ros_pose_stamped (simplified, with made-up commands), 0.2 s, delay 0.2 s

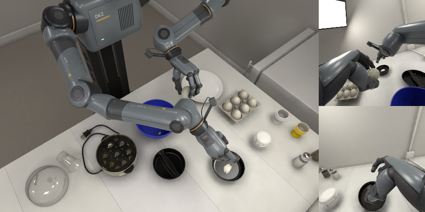R 787 30 139, 37 58 -72, 90 -42 12, 25, tips 17 18 108, 27 75 109, 6 44 74, -13 40 67. L 538 35 206, 48 -23 -84, -87 -26 -42, 35, tips 17 -20 123, 26 -70 124, 6 -72 124, -14 -42 57. Camera 885 -366 898, -43 34 -83, 61 79 1
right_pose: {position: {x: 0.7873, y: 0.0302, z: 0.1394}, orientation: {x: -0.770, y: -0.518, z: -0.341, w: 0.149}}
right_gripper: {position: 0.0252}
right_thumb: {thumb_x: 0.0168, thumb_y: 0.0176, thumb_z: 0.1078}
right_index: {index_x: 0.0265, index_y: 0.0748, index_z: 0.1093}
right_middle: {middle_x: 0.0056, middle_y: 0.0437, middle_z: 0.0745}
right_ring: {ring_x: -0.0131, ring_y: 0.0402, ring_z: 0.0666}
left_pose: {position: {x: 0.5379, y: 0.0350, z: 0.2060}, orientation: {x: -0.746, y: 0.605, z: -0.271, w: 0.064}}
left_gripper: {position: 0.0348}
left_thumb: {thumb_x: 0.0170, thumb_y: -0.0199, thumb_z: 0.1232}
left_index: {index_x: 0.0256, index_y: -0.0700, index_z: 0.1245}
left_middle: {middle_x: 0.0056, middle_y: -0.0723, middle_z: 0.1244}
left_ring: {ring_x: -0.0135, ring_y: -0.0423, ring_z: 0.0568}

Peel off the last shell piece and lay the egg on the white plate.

right_pose: {position: {x: 0.7182, y: -0.0065, z: 0.1861}, orientation: {x: -0.799, y: -0.479, z: -0.301, w: 0.204}}
right_thumb: {thumb_x: 0.0169, thumb_y: 0.0175, thumb_z: 0.1078}
right_index: {index_x: 0.0260, index_y: 0.0749, index_z: 0.1092}
right_ring: {ring_x: -0.0131, ring_y: 0.0402, ring_z: 0.0667}
left_pose: {position: {x: 0.5328, y: 0.0153, z: 0.2064}, orientation: {x: -0.722, y: 0.599, z: -0.332, w: 0.102}}
left_gripper: {position: 0.0202}
left_thumb: {thumb_x: 0.0183, thumb_y: -0.0338, thumb_z: 0.1203}
left_index: {index_x: 0.0248, index_y: -0.0653, index_z: 0.1235}
left_middle: {middle_x: 0.0046, middle_y: -0.0638, middle_z: 0.1222}
left_ring: {ring_x: -0.0133, ring_y: -0.0416, ring_z: 0.0571}
